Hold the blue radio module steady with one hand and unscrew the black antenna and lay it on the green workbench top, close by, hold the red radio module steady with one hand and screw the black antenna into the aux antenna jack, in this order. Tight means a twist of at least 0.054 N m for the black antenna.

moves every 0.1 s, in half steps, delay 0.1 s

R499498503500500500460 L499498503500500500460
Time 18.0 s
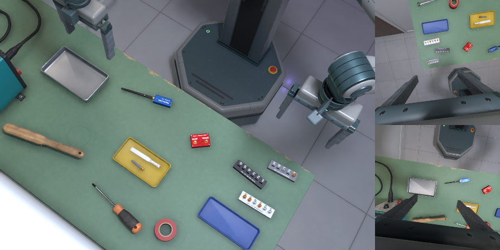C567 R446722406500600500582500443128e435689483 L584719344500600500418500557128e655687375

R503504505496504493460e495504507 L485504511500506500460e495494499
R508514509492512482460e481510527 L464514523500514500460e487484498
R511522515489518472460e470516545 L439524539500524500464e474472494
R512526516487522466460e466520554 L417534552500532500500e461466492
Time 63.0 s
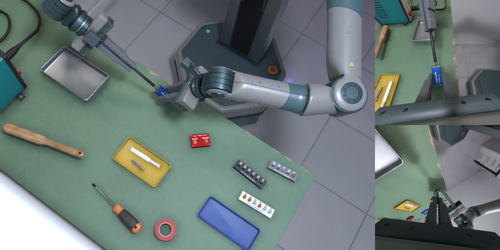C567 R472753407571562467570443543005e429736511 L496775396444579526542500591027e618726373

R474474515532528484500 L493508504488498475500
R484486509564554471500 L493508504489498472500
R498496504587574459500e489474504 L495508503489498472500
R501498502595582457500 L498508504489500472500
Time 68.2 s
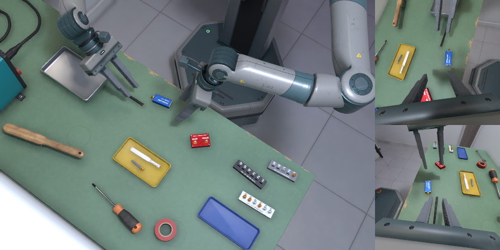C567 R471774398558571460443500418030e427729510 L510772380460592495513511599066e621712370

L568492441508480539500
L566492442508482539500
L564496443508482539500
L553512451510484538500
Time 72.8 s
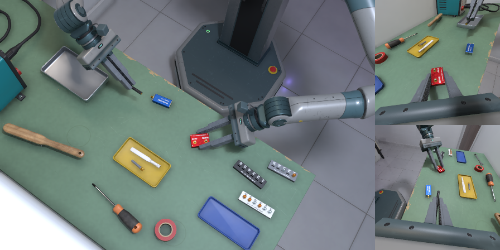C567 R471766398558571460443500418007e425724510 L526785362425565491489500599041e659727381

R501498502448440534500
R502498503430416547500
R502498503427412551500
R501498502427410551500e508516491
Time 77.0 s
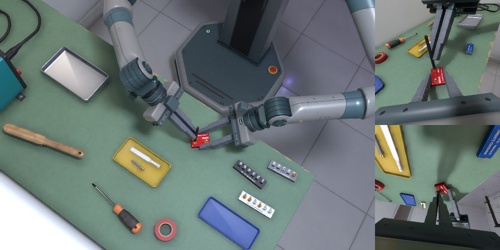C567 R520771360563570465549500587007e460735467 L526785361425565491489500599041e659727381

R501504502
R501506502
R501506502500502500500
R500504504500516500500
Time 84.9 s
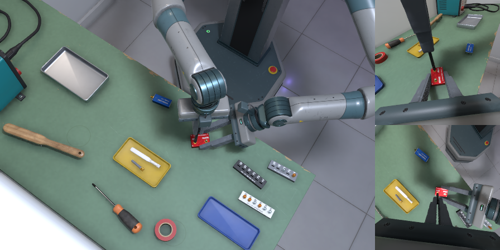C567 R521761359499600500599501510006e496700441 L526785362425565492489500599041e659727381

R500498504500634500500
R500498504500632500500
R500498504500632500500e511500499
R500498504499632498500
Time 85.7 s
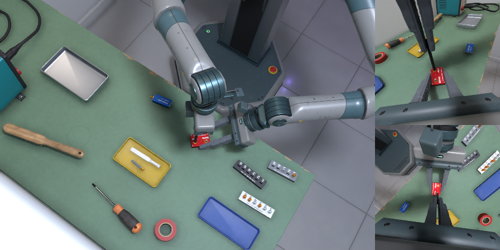C567 R521761359500600500496500400006e496702441 L526785362425566491489500599041e659727381

R500498504500632500500e510504501
R500498504499626498500
R500498504499588498500
R500498504500546500500
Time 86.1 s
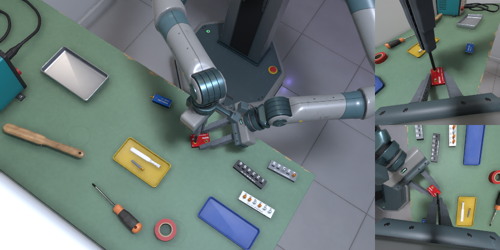C567 R521761359500600500427500431006e497703441 L526785362425565491489500599041e659727381

hold
hold
hold
R500498504499500498514
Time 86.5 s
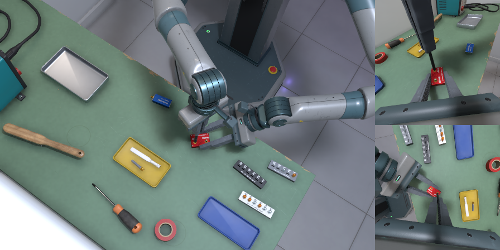C567 R521761359499600500420500440006e497704441 L526785362425565491489500599041e659727381

R500498504499500498509
hold
hold
R499496503500492500500
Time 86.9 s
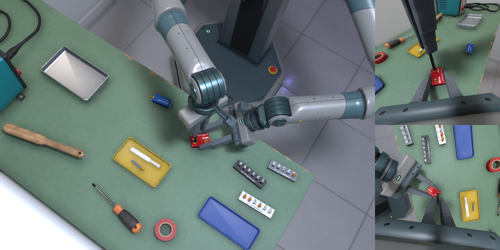C567 R521761360500600500420500440015e497704441 L526785362425565491489500599041e659727381

R499496503500454500500
R500496504500410500500
R500498504500380500500
R499498505500368500500e505488497
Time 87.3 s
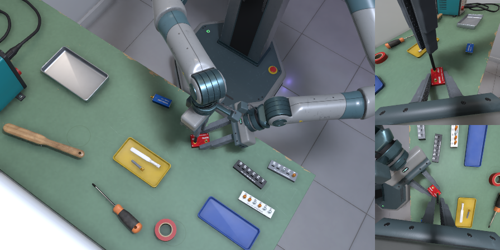C567 R522761359500600500443500418015e497704441 L526785362425565491489500599041e659727381

R498498504500364500500
R498498504500364500500
R500498504500364500500
R500498504500364500500
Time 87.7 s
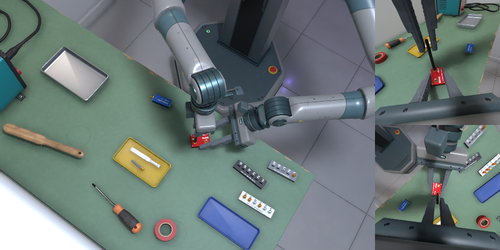C567 R521761359500600500521500402015e496702441 L526785362425565491489500599041e659727381

R500498504500364500500e506492499
R500498504500364500500
R500496504500364500500
R500496504500364500500
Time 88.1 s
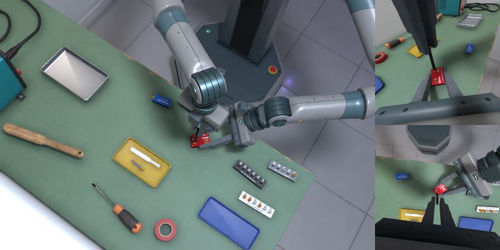C567 R521761360500600500586500449015e496701441 L526785362425565491489500599041e659727381

R500498504500364500500
R499498503500364500500e510488497
R499498503500364500500
R498496504500366500500
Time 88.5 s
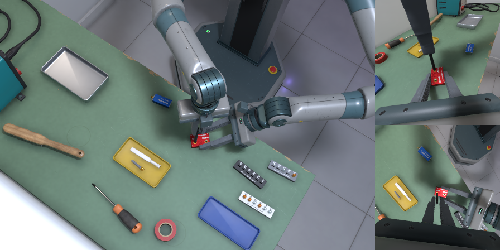C567 R522761359500600500596500529015e496701441 L526785362425565491489500599041e659727381

R500498504500366500500
R500498504500364500500
R500498504500364500500
R500498504500364500500e510494497
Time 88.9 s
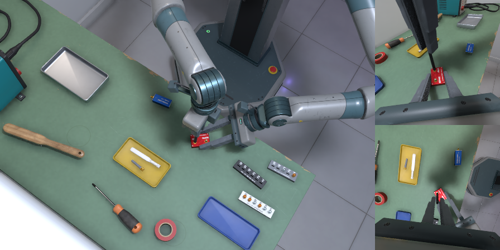C567 R521761360500600500544500590015e496699441 L526785362425565491489500599041e659727381

R499498503500364500500
R499496503500364500500
R500496504499364498500
R500498504499364498500
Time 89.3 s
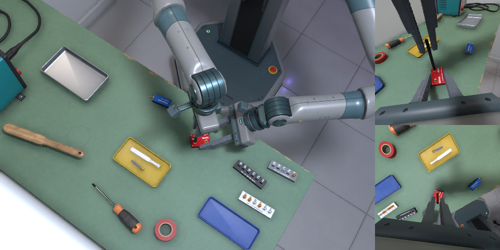C567 R522761359500600501465499593015e496699441 L526785362425565491489500599041e659727381

R499498505499364498500e503496498
R499498503500364500500
R498496504498364501500
R500498504500372500500
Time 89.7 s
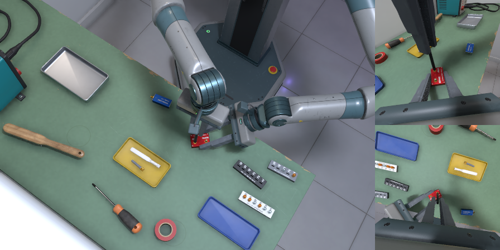C567 R521761359500600500407500537015e496698441 L526785362425565491489500599041e659727381

R500498504500410500500
hold
hold
R500498504499498498494
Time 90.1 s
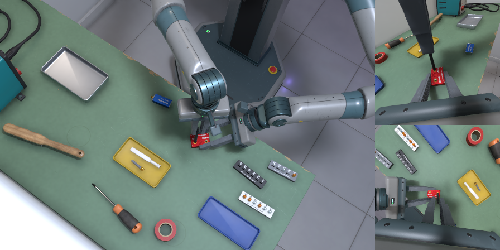C567 R522761359500600500401500489015e496698441 L526785362425565491489500599041e659727381

hold
R500498504500500500497
R500498504500500500500
R500498504500508500500
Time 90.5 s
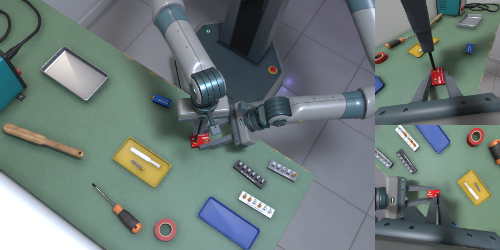C567 R521761359500600500401500488006e496698441 L526785362425565491489500599041e659727381

R500498504500546500500e506496499 Le495502499
R500498504500590500497
R500498504500620500504
R500498504500632500500
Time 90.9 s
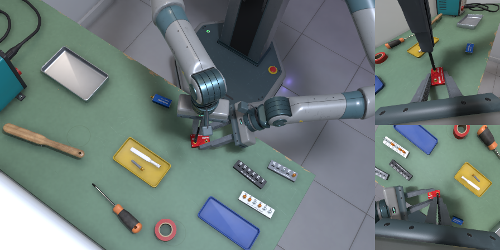C567 R521761359500600500402500521006e496698441 L526785362425565491489500599041e659727381

R500498504500634500500
R500498504500636500500e509500500
R500498504500636500500
R500498504500636500500
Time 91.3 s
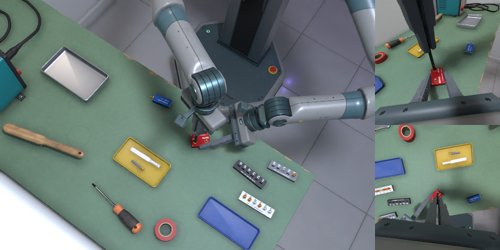C567 R521761359500600500448500585006e496699441 L526785362425565492489500599041e659727381

R500498504500636500500
R500498504500636500500
R500498504499636498500e509502495
R500498504499636498500
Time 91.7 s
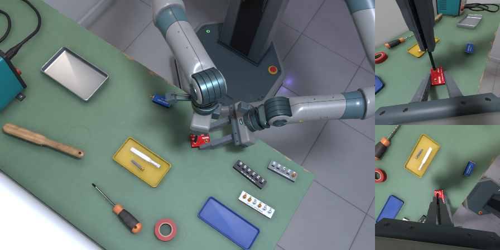C567 R521761359500600500527500596006e496699441 L526785362425565492489500599041e659728381

R500498504500636500500
R500498504500636500500
R500498504500636500500
R500498504499636498500e509502495
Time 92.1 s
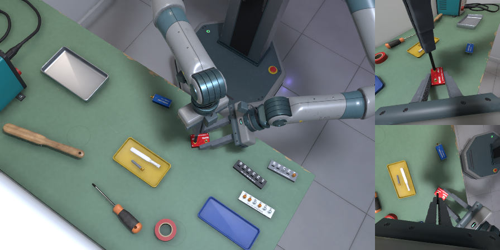C567 R521761359499600500589501545006e496700441 L526785362425565492489500599041e659727381

R500498504499636498500
R500498504499636498500
R500498504500636500500
R500498504500636500500
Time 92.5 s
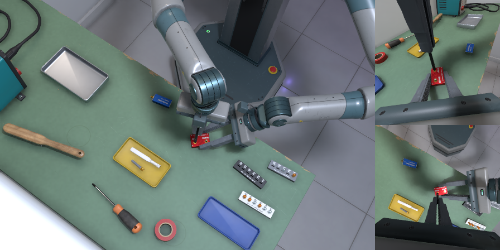C567 R521761359500600500594500465006e496700441 L526785362425565491489500599041e659727381

R500498504500636500500e512504498
R500498504499636498500
R500498504499634498500
R500498504499634498500
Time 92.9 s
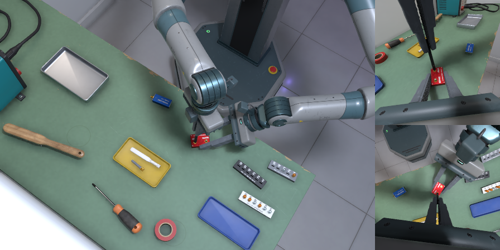C567 R521761359499600500538500408006e496702441 L526785362425565492489500599041e659728381

R500498504500636500500e512500498
R500498504500636500500
R500498504500636500500
R500498504499628498500
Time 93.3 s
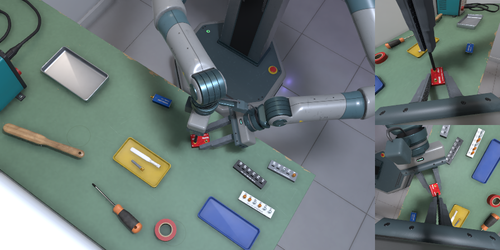C567 R521761359499600500459500409006e497702441 L526785362425565492489500599041e659727381

R500498504499590498500
R500498504499546498500
hold
R500498504500504500500
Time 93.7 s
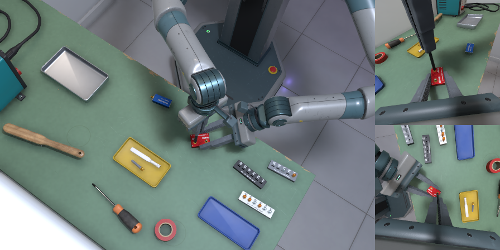C567 R521761360500600500420500440006e497704441 L526785362425565491489500599041e659727381

hold
hold
R500498504500500500514
R500498504500500500509
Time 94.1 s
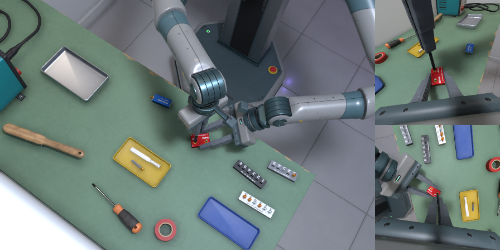C567 R521761360500600500420500440006e497704441 L526785362425565491489500599041e659727381

hold
hold
R499498503499492498500
R499498503499454498500
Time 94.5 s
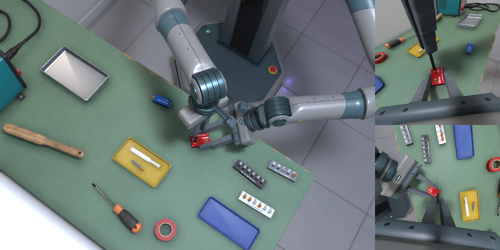C567 R522761360500600500420500440015e497704441 L526785362425565491489500599041e659727381

R499498503500410500500
R500498504500378500500e504486500
R500496504500368500500
R499496505500366500500
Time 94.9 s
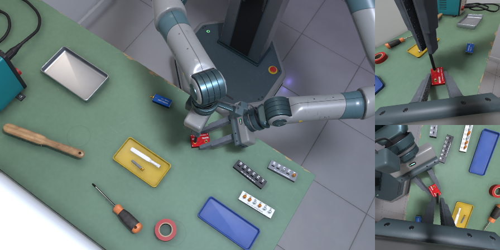C567 R522761359500600500461500408015e497703441 L526785362425565491489500599041e659727381

R500498504500364500500
R500498504500364500500
R499498503500364500500
R499496503500364500500e510490497
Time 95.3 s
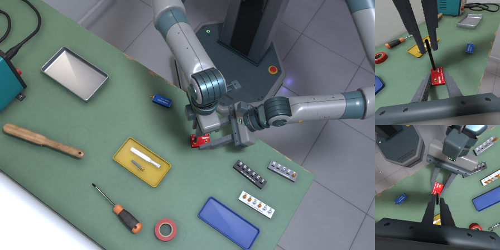C567 R522761360500600500541500409015e496702441 L526785362425565491489500599041e659727381

R500498504500364500500
R500496504500364500500
R499498505500364500500
R499498505500364500500e507492496
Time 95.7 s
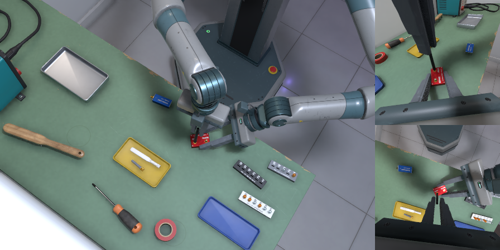C567 R522761359500600500595500468015e496701441 L526785362425565491489500599041e659727381

R500498504500364500500
R500498504500364500500
R499498503500364500500
R499498503500364500500
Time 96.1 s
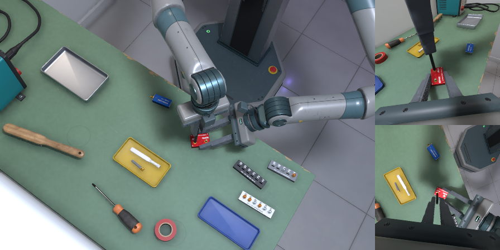C567 R521761360500600500588500548015e496700441 L526785362425565491489500599041e659727381

R500498504500366500500e508490498
R500498504500366500500
R498496504500364500500
R499496503500364500500
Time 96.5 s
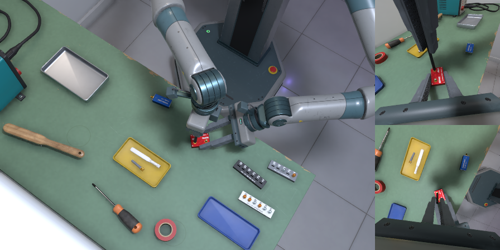C567 R522761360500600500526500597015e496699441 L526785362425565491489500599041e659727381

R500498504500364500500
R500498504500364500500
R500498504499364498500e503496501
R500498504499364498500
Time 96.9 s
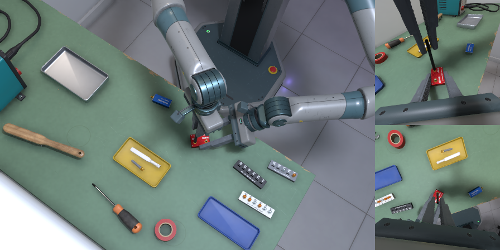C567 R522761359500600501446499584015e496699441 L526785362425565491489500599041e659727381

R498498504500364500500
R500498504500364500500
R500498504500372500500
R500498504499410498500
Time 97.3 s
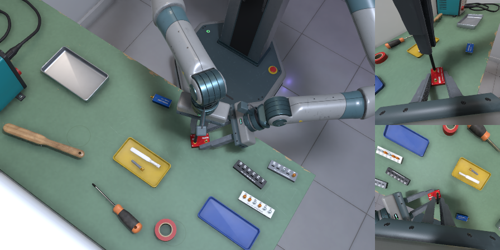C567 R521761359500600500402500518015e496698441 L526785362425565491489500599041e659727381

hold
hold
R499496503500498500494
hold
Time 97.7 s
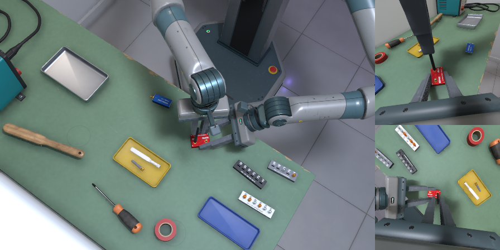C567 R521761360500600500401500489014e495698441 L526785362425565491489500599041e659727381

R500496504500500500497
R500498504
R500498504500508500500
R500498504500546500500e507494501
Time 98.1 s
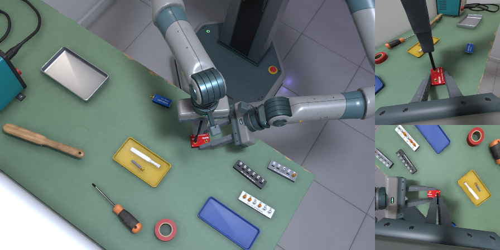C567 R521761359500600500401500489006e496698441 L526785362425565491489500599041e659727381

R500498504500588500500
R500498504500620500500
R500498504500632500500
R500498504500636500500
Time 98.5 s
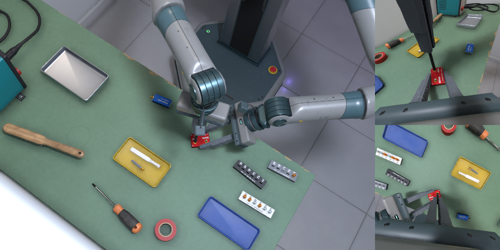C567 R521761359500600500405500530006e496698441 L526785362425565492489500599041e659727381

R500498504500636500500e509504500
R500498504500636500500
R500498504500636500500
R500498504500636500500
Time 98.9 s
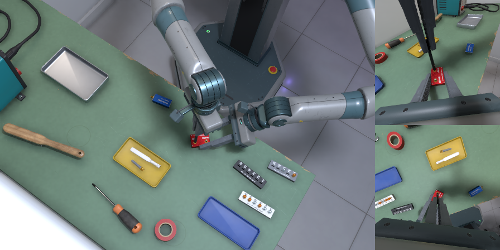C567 R521761359500600500467500594006e496699441 L526785362425565492489500599041e659727381

R500498504500636500500e511502499
R500498504500636500500
R500498504500636500500
R500498504500636500500
